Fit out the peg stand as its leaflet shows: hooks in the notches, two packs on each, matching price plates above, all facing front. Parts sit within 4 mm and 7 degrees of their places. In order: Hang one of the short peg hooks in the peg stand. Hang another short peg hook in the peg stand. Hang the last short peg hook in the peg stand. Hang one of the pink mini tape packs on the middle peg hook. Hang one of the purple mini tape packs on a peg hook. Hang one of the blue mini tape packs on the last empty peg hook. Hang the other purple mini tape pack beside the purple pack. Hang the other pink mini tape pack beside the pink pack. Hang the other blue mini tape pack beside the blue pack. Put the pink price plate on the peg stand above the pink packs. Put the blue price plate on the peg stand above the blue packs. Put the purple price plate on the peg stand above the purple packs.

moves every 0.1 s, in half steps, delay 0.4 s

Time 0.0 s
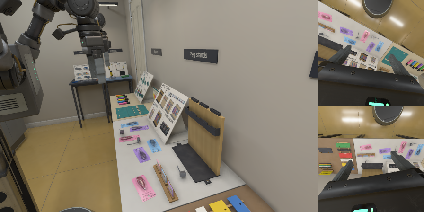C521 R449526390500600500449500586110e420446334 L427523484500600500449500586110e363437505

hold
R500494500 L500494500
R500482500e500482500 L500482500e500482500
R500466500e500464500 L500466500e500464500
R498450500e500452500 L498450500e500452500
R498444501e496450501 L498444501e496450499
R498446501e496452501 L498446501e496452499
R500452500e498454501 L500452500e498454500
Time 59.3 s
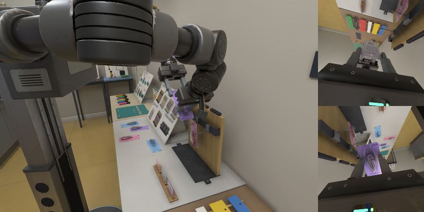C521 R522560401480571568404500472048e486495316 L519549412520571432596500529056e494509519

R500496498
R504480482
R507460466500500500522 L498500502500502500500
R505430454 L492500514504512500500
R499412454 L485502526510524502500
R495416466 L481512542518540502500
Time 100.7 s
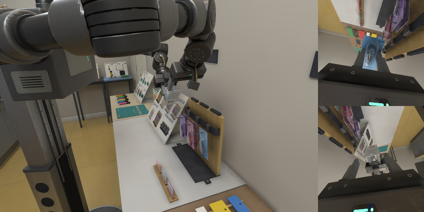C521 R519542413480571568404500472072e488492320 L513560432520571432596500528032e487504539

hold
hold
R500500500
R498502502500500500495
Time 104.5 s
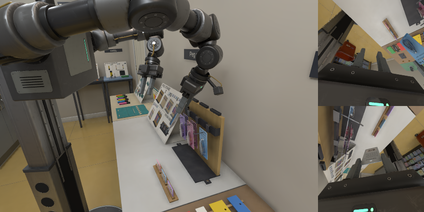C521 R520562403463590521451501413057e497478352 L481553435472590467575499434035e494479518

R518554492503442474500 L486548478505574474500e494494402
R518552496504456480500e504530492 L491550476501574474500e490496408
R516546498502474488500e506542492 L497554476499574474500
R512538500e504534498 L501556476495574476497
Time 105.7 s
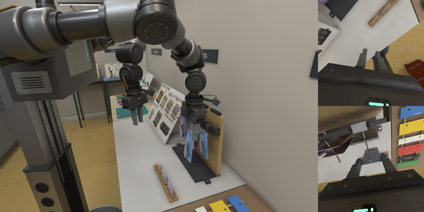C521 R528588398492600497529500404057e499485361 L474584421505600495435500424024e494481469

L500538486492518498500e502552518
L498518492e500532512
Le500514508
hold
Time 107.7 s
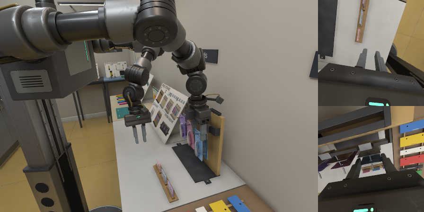C521 R537590401507600503528500404057e499487359 L476601413508597475405500468024e496499475

L544532499
L572544498
R500498500 L584548496
R494474496 L566550493e496544508
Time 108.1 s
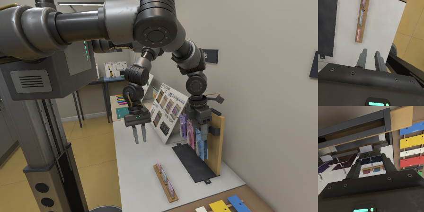C521 R538590402509600503528500404058e499487359 L476602413508597475405500468024e496499475

R488448486500500498492 L534544491e492554502
R481436456502498494500 L508528492e494540504
R478448424504498488500 Le496520502
R476494403506498480500e475500371
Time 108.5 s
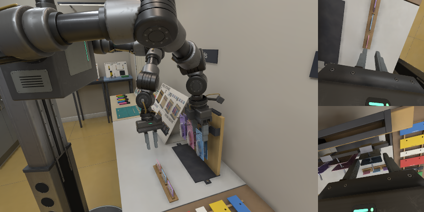C521 R538590402509600503528500404069e499487359 L490611412508597476405500468024e496505477

R478546406509496474500e469546363
R482588424509496474500e472578391
R485600448509496476500e476590417
R485588468504498484500e477588442
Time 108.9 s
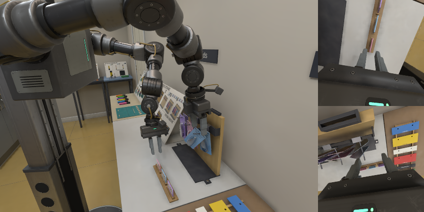C521 R535579392515599504529500404061e497478348 L492615411508597475405500468024e495512478

R486560478
R492528488
R496512494
hold
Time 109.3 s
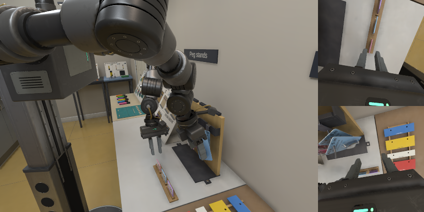C521 R531596377531595510532500405061e491490326 L493616411508597475405500468024e495512478

hold
hold
hold
hold
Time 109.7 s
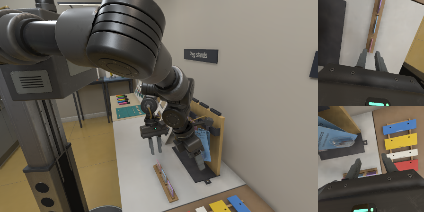C521 R529601375533594511532500405061e489498321 L492615411508597475405500468024e495512478

hold
L502522494
L506544488
L504554486e484550486
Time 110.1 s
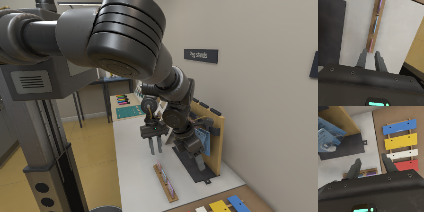C521 R530601375532594511532500405061e489499321 L492615411508597475405500468024e495512478

L504548488e484550492
L502542492e484546494
L502536492e486534492
L502520494e492520492
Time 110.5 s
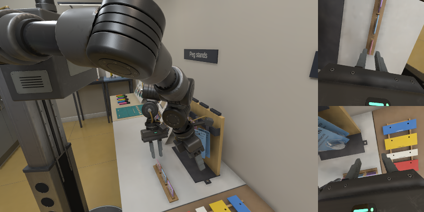C521 R529601375532594511532500405061e489498321 L493621409508597475405500468024e494516477

L500508498
L500500500
hold
hold
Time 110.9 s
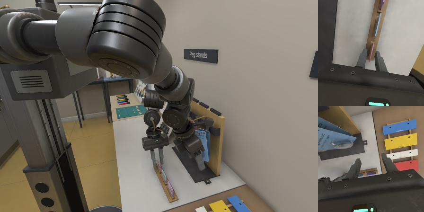C521 R530601375532594511532500405061e489498321 L494629408508597475405500468024e491524475

L500500500500500500476
hold
hold
hold
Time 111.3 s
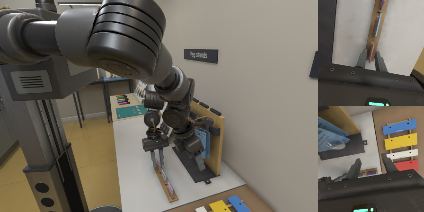C521 R530601375532594511532500405061e489498321 L494629407508597475405500468024e491525475

hold
hold
hold
hold
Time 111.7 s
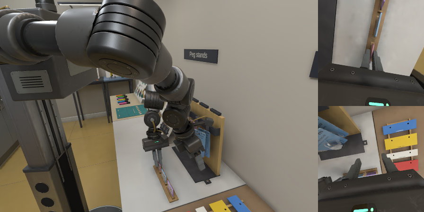C521 R530601375532594511532500405061e489498321 L494629407508597475405500468003e490525475

hold
hold
hold
hold
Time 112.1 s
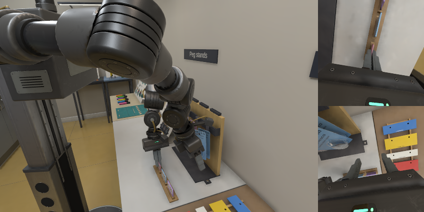C521 R530601375532594511532500405061e489498321 L494629407508597475405500468002e490525475

hold
hold
hold
hold
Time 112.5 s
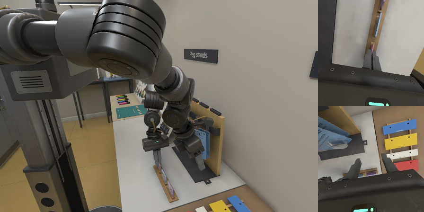C521 R530601375532594511532500405061e489498321 L494629407508597475405500468002e490525475

hold
hold
hold
L500484502
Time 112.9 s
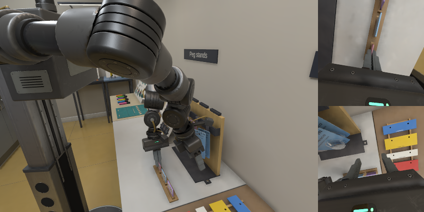C521 R530601375532594511532500405061e489498321 L494629407508597475405500468002e490525475

R496500502 L502464502
R480504508 L510438506
R458508517 L518418512
R429510528 L532400521
R407512536 L543388525
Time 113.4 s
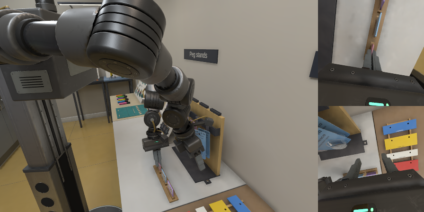C521 R530601375532594511532500405061e489498321 L494629407508597475405500468002e491525475

R393518538 L555384527
R391524538e511530530 L559382527502502502500
R401536536e513540540 L561386527
R417544532e511548544 L561388527500502500500
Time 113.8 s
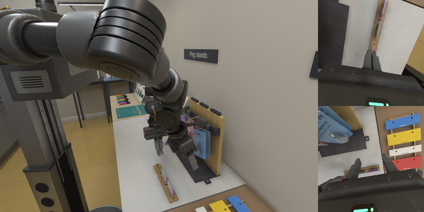C521 R522602378533594511532500405061e489500321 L497614410509596475405500468002e495514479

R447548523 L565390529
R478542516 L567390531500502500500
R496526506 L573396534
R500510502 L581404530
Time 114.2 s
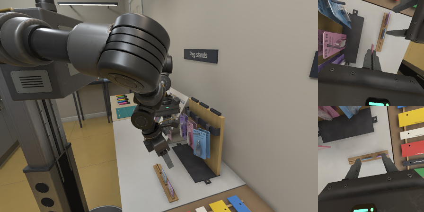C521 R502607386533594511532500405061e491506327 L509590415508597476405500469002e498495487

L595414528
L602428522500502500500
L596448516
L578472510
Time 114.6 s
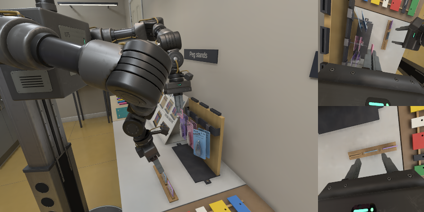C521 R495615389533594510532500405061e491514331 L522568421508597475405500470002e497480493

L546498507
L520516502
L502526502
L500524502
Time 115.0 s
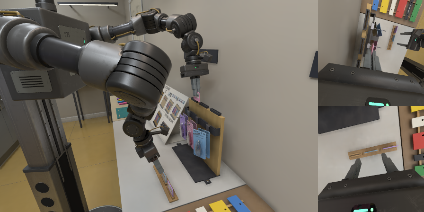C521 R495615389533594511532500405061e491514331 L541554426507597475404499471002e496472488

L500516502
hold
hold
hold
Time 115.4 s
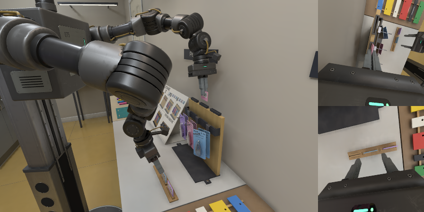C521 R495615389532594511532500405061e491514331 L548555426507597475404500471002e496474484

hold
hold
R508522504e490528490 L498504500
R514544504e480550486 L500508500
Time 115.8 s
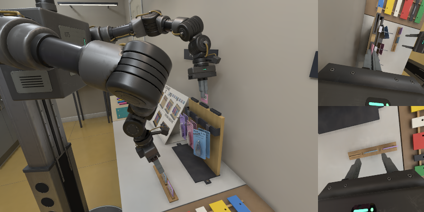C521 R495615389532594511532500405061e491514331 L548557426507597475404500471002e496476484

R516554504 L500512498
R516546504 L500512498500500502500
R514540506 L498512498
R510534506 L500512502
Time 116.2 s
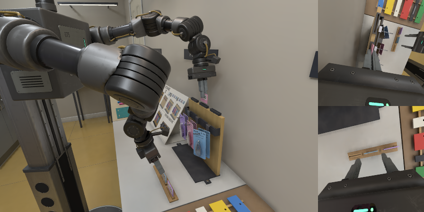C521 R496618390532594511532500405061e490516331 L547558427507597475404500471002e496476484

R506520504 L498514500
R502508500 L498516500
hold
hold
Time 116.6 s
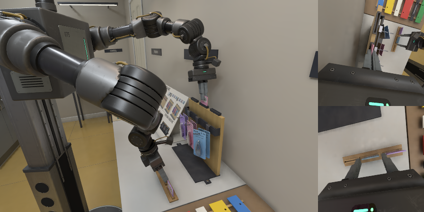C521 R499627391532594510532500405061e488524331 L548560426506597475404499471002e496477483

L500502500
R500500500500500500484
hold
R500500500
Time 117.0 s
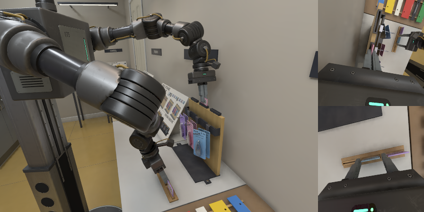C521 R499629391532594511532500405061e487526331 L548562426507597475404499471002e497479484

hold
hold
R500500502502500500494
hold
R500500500500500500500
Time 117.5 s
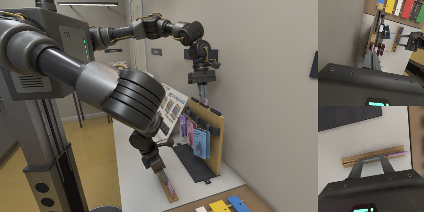C521 R499629391532594511532500405049e487526331 L548562426507597475404499471002e497479483

hold
hold
R500482500
R500464500 L500500500
R504438500
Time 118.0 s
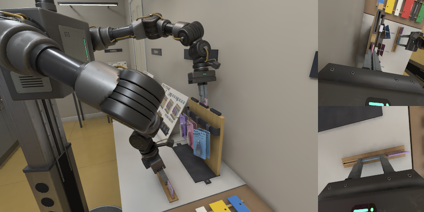C521 R499629391532594511532500405049e487526331 L548562426507597475404499471002e497479483

R510418502 L500500500500500500522
R528396507e526418507
R542386511e528404513
R556380515e524396517
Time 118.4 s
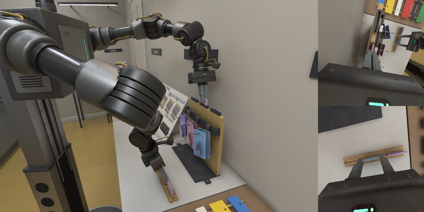C521 R499626391533594511532500405049e488524330 L548562426507597475404499471002e497479483

R560382517e518398514 L498494502
R566382515500502500500e510402510 L492474504
R570386515e506410512 L480452510
R574390516500502500500e502414516 L449444527
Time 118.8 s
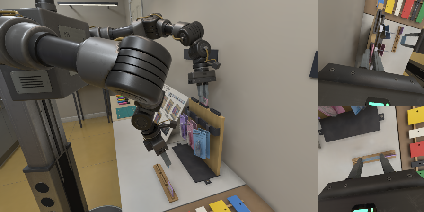C521 R504607392533594511532500405049e492510331 L548562426506597475404499471019e497479483

R578392520500502500500e500422520 L417450544e490446600
R584400524 L395474558
R591406530498502500500 L383496560
R597416534 L379520553
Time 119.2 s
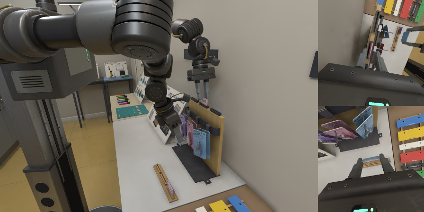C521 R517584395533594511531500405049e494491333 L546558427507597475404499471024e496476486

R599426534500502500500 L381532547
R589448532 L381544543
R573470526 L383548538
R544498515 L385554534e495526532
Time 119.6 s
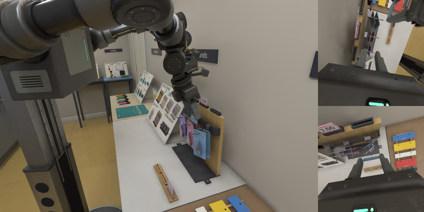C521 R533564399532594510530500405049e494477338 L527552437507597475404500471024e494468507

R518516506 L391556530
R502524500 L416544520
R500522498 L440528513
R500516498 L468514507
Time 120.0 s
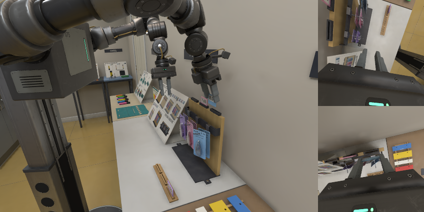C521 R551552405532594510529500404049e496472349 L504559446507597475404500471024e492472521

L488506504
hold
hold
hold
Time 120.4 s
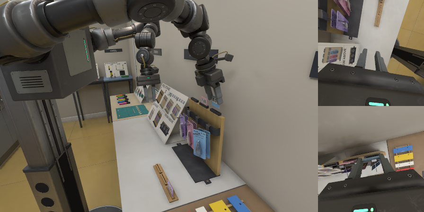C521 R553556406533594510529500404049e497475351 L487568451507597475404499471024e492477523

hold
R500504498
R500510500
R500512500
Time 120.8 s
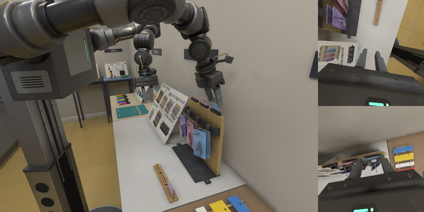C521 R553557406533594510529500404049e497475351 L485569451507597475404499471024e492478523

R500510500
R500510500
R500512500
R500514500
R500516500
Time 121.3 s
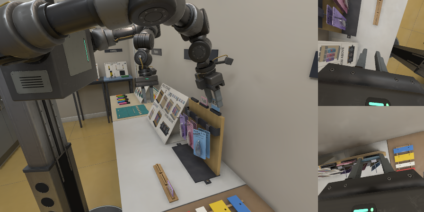C521 R553558406532594510529500404049e497476351 L485569451506597475404499471024e492478523

hold
hold
hold
hold
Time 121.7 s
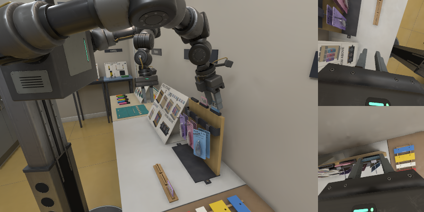C521 R553561406533594510529500404049e497478351 L485569451507597475404499471024e492478523

hold
hold
R500500500498500500513
hold
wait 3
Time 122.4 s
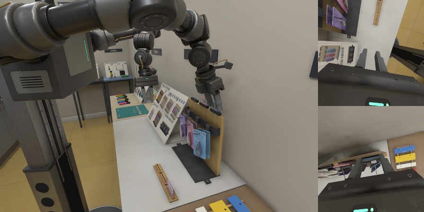C521 R554562406533594510529500404049e497479351 L485569451507597475404499471024e492478523

hold
R496496498
R480484490
R460474479500500500497
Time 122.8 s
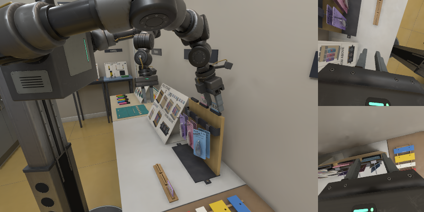C521 R554562406533594509529499404062e497479352 L485569451506597475404499471024e492478523

R431492463e485480438
R407520448e482496422
R395550438e482522416
R401568440e482538420
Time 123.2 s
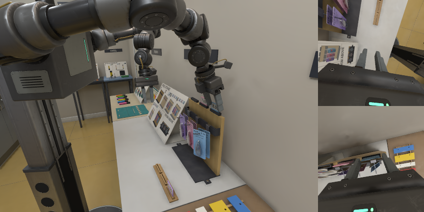C521 R552561406533594509529499404062e497478351 L485569451506597475404499471024e492478523

R409582444502498502500e483546434
R413590448e483558440
R421594450e485568448
R425600452500498500500e481574452
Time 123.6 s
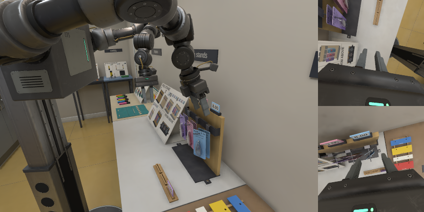C521 R536563397533594509529499404059e494477336 L485569451506597475404499471024e492478524

R427606448
R429604450500498500500
R437604453
R445604459500498500500
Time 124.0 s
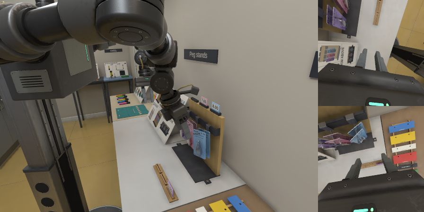C521 R518581386533594510530500405059e490488324 L485569451506597475404499471024e492478523

R467586473
R484564486
R498534496
hold
